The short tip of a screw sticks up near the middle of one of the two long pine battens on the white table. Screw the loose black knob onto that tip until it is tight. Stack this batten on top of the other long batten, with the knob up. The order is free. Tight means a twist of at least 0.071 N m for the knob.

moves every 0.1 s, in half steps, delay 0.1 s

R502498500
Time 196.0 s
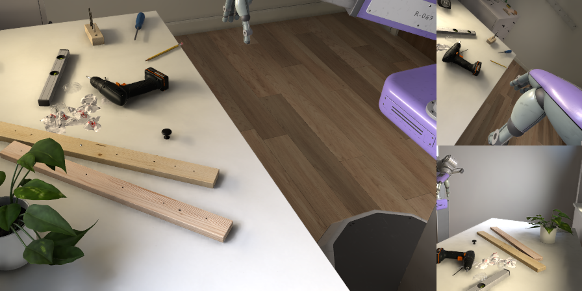C540 R517646538500600500460500591093t515490622i521603619m504605623r487605619l472601598e557602515

R496502496500496500500t500504500i500497501m500496500r500496500l500498501
R489510489500492500500t500507500i500494502m500493500r500493500l500495503
R478520477500482500500t500510500i500491503m500490500r500490500l500493504
R469526468500472500500t500510500i500490503m500489500r500490500l500493503
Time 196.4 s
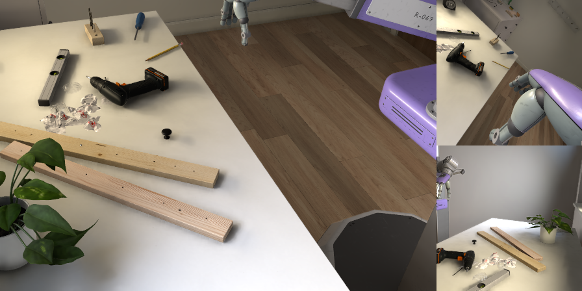C540 R515648535500600500454500589085t515497622i521597621m504598623r488598620l472597601e555604514

R466530464500468502500t500506501i500497501m500498500r500495500
R468530464500466502500t501522499i499489502m500494500r500496500l501497501
R472526467500464500500t500501500i500498501m500498500r500499500l500501500
R471524469498464500500t500503500i500496501m500497500r500498500l500501500
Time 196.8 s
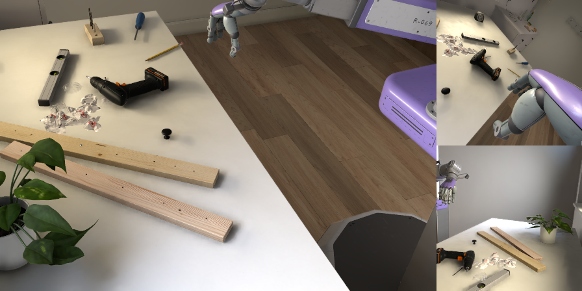C540 R507655528501600501433500574061t515513622i521587623m504591623r488592620l472592603e554609511

R473524473498464502500t500492500i500503500l500499501
R475524475500464502500
R477522475500466502500t500496499
R477520473498464502500
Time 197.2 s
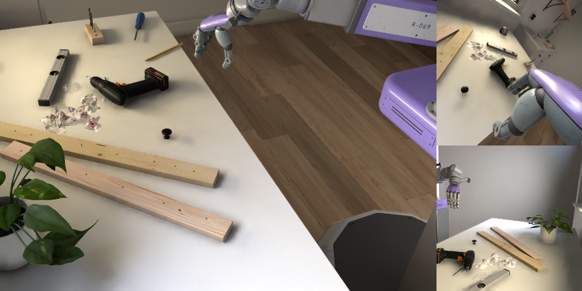C540 R501660522500600501416500555070t515505622i521590623m504590623r488591620l472591603e552614512

R477520475498464500500
R478520477500464500500
R478518477500464502500
R478518477498466502500
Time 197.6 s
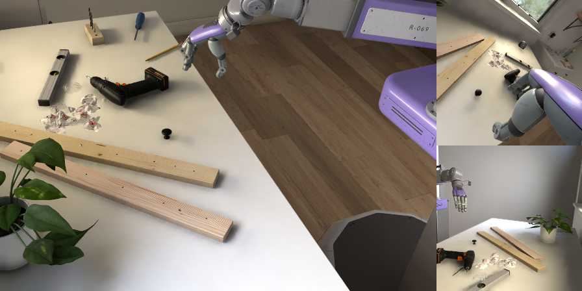C540 R497664517500600501406500533070t515505622i521590623m504590623r488591620l472591604e550617513

R478518477498466500500
R479518475500464500500
R478518477500464502500
R480518478498466502500
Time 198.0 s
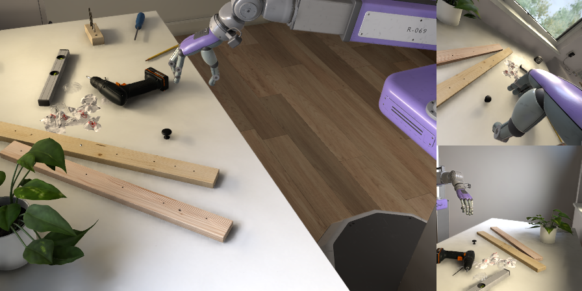C540 R492668512500600501400500508070t515505622i521590623m504590623r488591620l472591604e546620514

R480520480498466500500
R478518477500464500500
R478518477500464500500
R478518477500464500500
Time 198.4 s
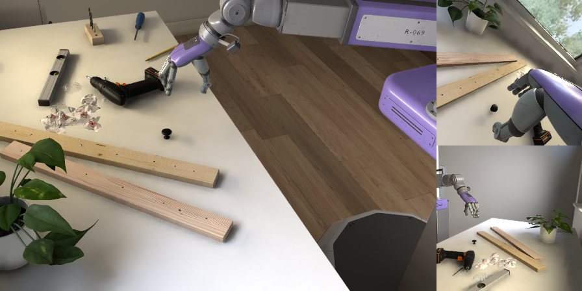C540 R486673506500600501402500479070t515505622i521590623m504590623r488591620l472591604e538624517

R480520478498464500500
R480520478498464502500
R478520477500466502500
R478520477500466500500
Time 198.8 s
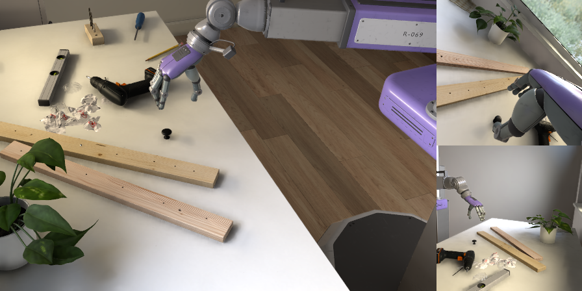C540 R481678501499600501411500454070t515505622i521590623m504590623r488591620l472591604e530628518

R478522477498466500500
R478522477498464500500
R478524477500464500500
R478526477500466500500
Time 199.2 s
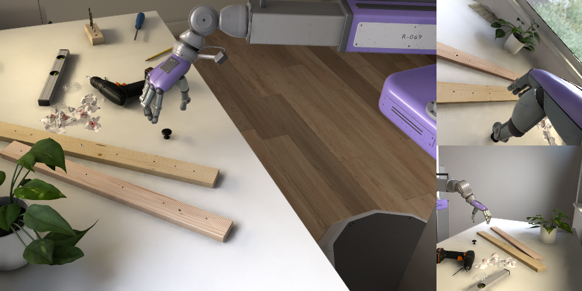C540 R476683496500600500426500432070t515505622i521590623m504590623r488590620l472591604e520633518

R479528475500466500500
R477528475500464500500
R475530475498466500500
R475536475498466500500
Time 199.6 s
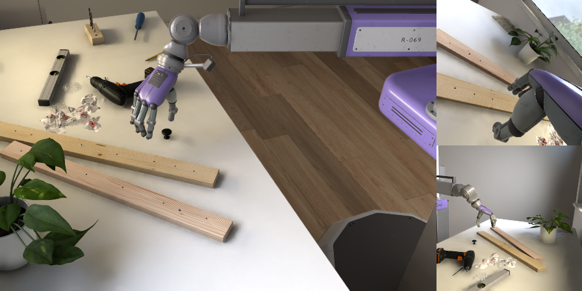C540 R471690491500600500446500416070t515505622i521590623m504590623r488590620l472591604e509638517

R477542473500464500500
R477546475500466500500
R480544478500472500500
R486536484500480500500
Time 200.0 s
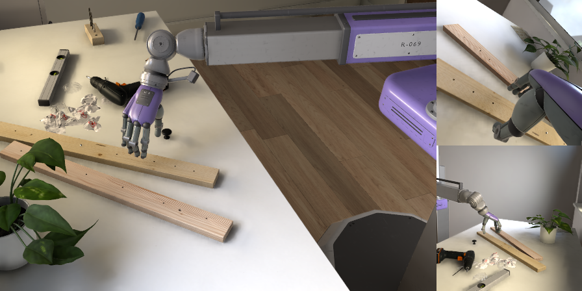C540 R466700485500600500468500405070t515505622i521590623m504590623r488590620l472591604e497647514

R493520491500488500500
R498508498
hold
hold
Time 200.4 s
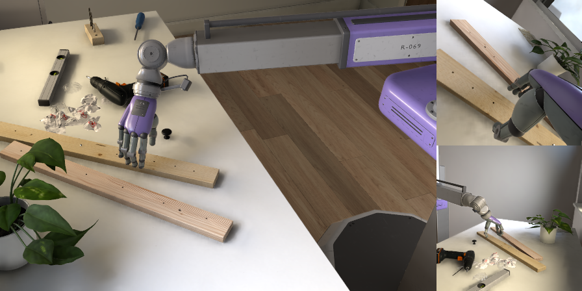C540 R465703484500600500473500404070t515505622i521590623m504590623r488590620l472591604e494650513

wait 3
R502496502
hold
hold
Rr500501500
R502510500t500501500i500499500r500499500l500499501
R502524500498500502500t500507501i500496501m500498500r500494500l500495502
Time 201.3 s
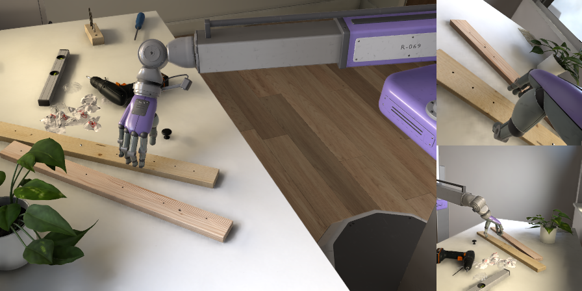C540 R465703484500600500473500404070t515505622i521590623m504590623r488591620l472591604e494650513

R502530500t500501500i500499500m500499500r500500499l500499500
R500528500t500502500i500496500m500496500r500498500l500498501
R502516500t500504500i500494500m500493500r500496500l500496501
R502504500t500508500i500491500m500490500r500492500l501492502
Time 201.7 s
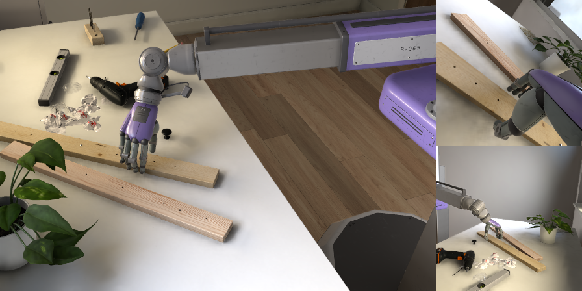C540 R465709484499600499473499404065t515508622i521587623m504588623r488589619l472588605e494655514

Rt500510500i500490500m500489500r500490500l501490502
Rt500508500i501500500m500495500r500495500
Rt500501499i500499500m500499499r500495500
Rt501513498i500493500m500496499r500498500
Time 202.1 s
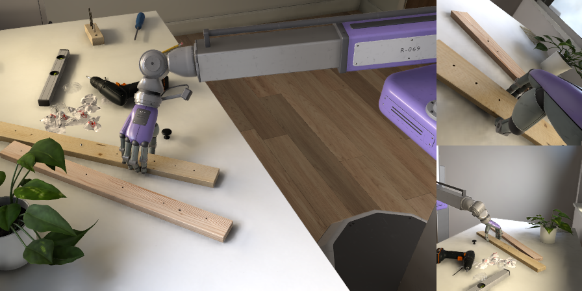C540 R465709484499600500473499404052t515514622i521581623m504580623r488580620l473577607e494655513

R502498500t502525494i499485499m500492498r500497500
R510498497t502528493i499485498m500492498r500496499
R523498495t502529492i500482498m500488498
R539498490t502529492l500496501
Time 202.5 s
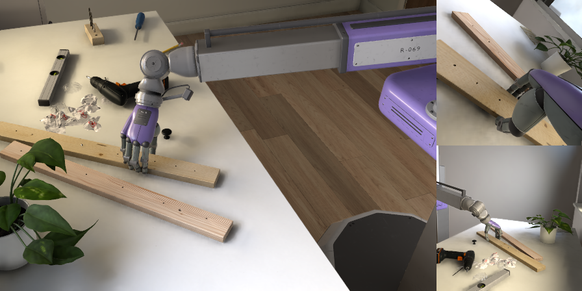C540 R467709484499600500473499404048t515515622i521579623m504579623r487580619l473577607e496655513

R552498488
R564498485
R572498482
R575498480
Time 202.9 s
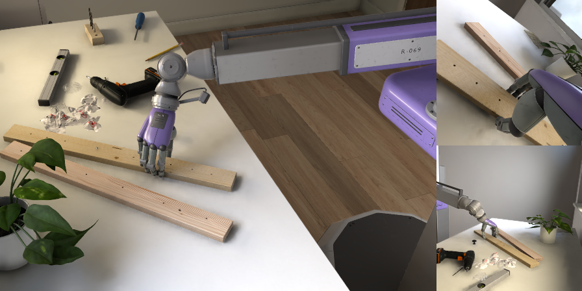C540 R479709480499600500473499404048t515515622i521578623m504579623r487579619l473573608e509655510

R577498479500500498500
R577500481
R577500481
R577498481
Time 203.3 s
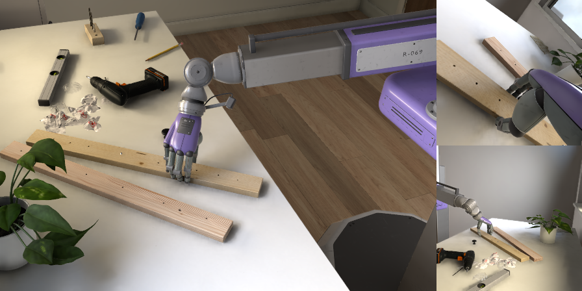C540 R495709476500600500473500404048t515515622i521578623m504579623r487579619l473573608e524655506

R577498481
R568500484
R558500484
R544498489
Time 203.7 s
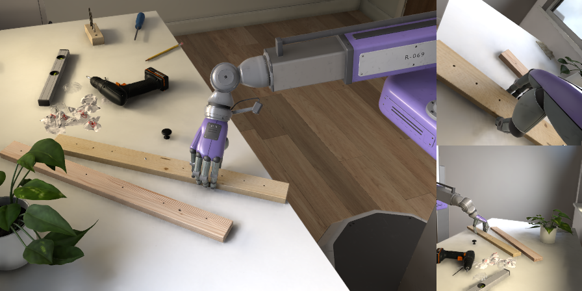C540 R508709472500600500473500404048t515515622i521578623m504579623r487579619l473573608e535655504

R529498493t502523494i499487498m501492498r500497500
R514500498t501508499i500496500m500497500r500499500
Rt500499500i500501500m500501500r500501500
R502498500l500501500
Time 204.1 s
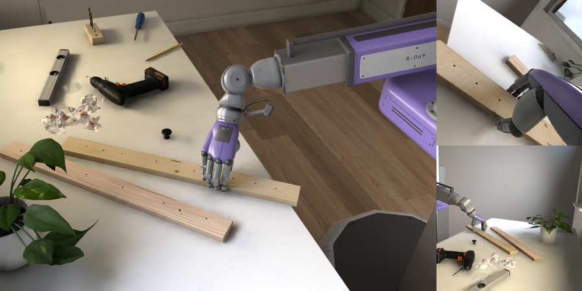C540 R513709471500600500473500404051t515514622i521579623m504580623r487580619l473573608e542655503

Rt500499500m500501500r500501500l500502500
Ri500501500m500501500r500501500l500502500
Rt500497500i500503500m500503500r500503500l500504500
Rt500493500i500508500m500506500r500506500l500509498
Rt500495500l500509498
Rt500498500l500509498
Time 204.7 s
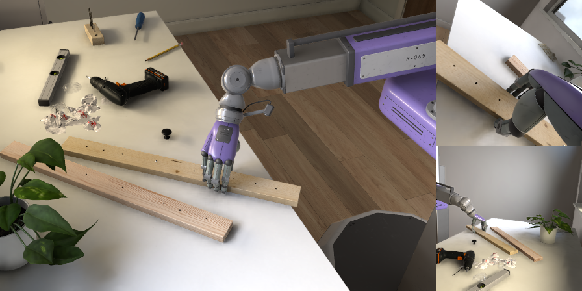C540 R513709471500600500473500404062t515508622i521586623m504585623r487585619l473581607e542655502

Rt500501500i500501500
Ri500499500
Ri500498500
Rt500501500
hold
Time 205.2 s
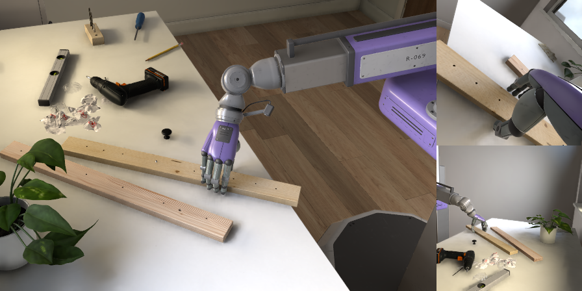C540 R513709471500600500473500404063t515508622i521587623m504587623r487587619l472587605e542655503

hold
R502484500
R500468504
R488452515500506500500
R475444527500514500500t500502499i500498500m500498499r500498500l500499500
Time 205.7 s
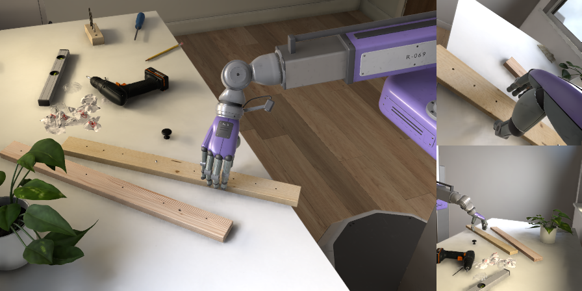C540 R513705471500600500473500404063t515509622i521586623m504587623r487587619l472587605e542652503

R458450548500522500500t500505499i500494500m500495499r500494500l500495501
R444464566500530500500t500508500i500491500m500492500r500491500l500492502
R438480571500534500500t500509500i500495500m500495500r500495500
R438490569500536500500i500495500m500495500r500495500l500495501
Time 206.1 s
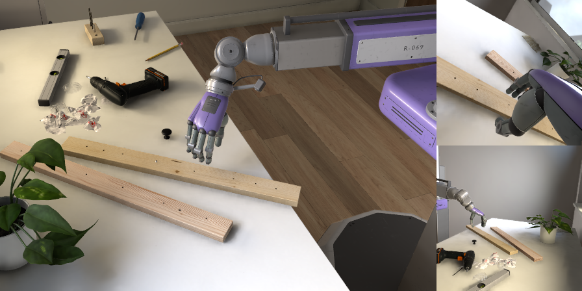C540 R503696482501600500456500410050t515515622i521579623m504580623r487580619l472581606e538644510

R440498566502536502500t500497500i500499500m500499500l500499500
R440502568502536502500t501505499i500493500m500496500l500499500
R440506568500536502500t500497500i500498500m500498500l500499500
R438510569500536502500t500501500m500498500
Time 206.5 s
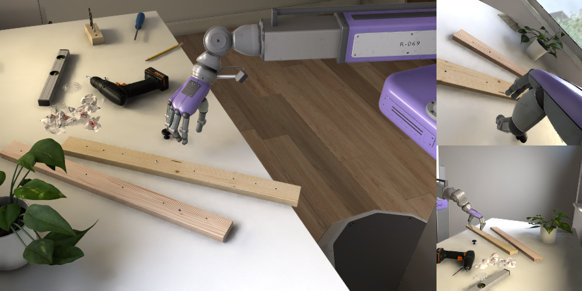C540 R488696499500600500431500427040t516519622i521573623m504576623r487576619l472578607e530644522

R442516566502532500500t500503500i500499500m500498500
R449522559502526500500t501514497i500493499m500495499
R461520542502518502500t500501500i500501500m501500500
R475516529502510502500m500502500l501498501
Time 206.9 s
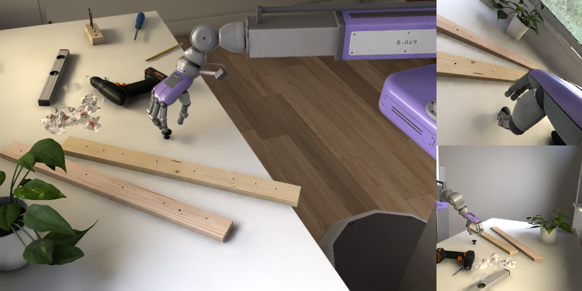C540 R478700510501600500419500441030t516526621i521570623m504573622r487576619l472577607e524646528

R488508515
Rl500500501
R502498500l499502500
hold
Rl500501500
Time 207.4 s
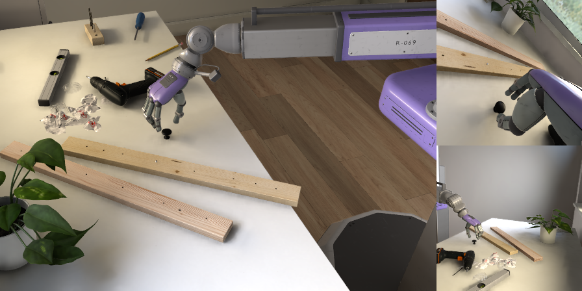C540 R475702513500600500418500443040t515520622i521575623m504576623r487576619l472577607e521648530

hold
R502504500t500502500i500498500m500498500r500497500l500498500
R502516498498502500500t500505499i500497500m500499500
R502524498t500501500i500499500r500499500l500499500
R502528498t500503500i500496500m500497500r500497500l500497500
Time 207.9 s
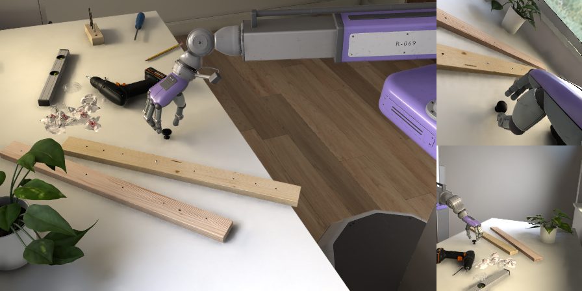C540 R475705512500600500417500444035t515523621i521573623m504574623r487574619l472576607e522651530

R502522500t500505501i500495500m500493501r500494500l500493500
Rt500509500i500495500m500491500r500491500l500491500
Rt500504500i500494500m500495500r500495500l500493500
Rt500504500i500495500m500495500r500495500
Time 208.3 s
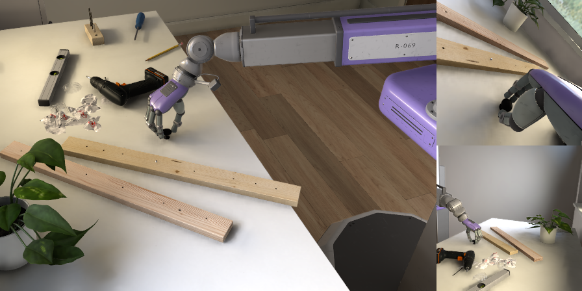C540 R475708512500600500417500444023t515529622i521567623m504567623r487566619l472567607e521654530

Rt500502499i500498499m500499499r500495500l500496500
Rt501509497i500497499m500498499
Rt501514495i500494499m500497499
R502490500t501514495i500493498m500496499
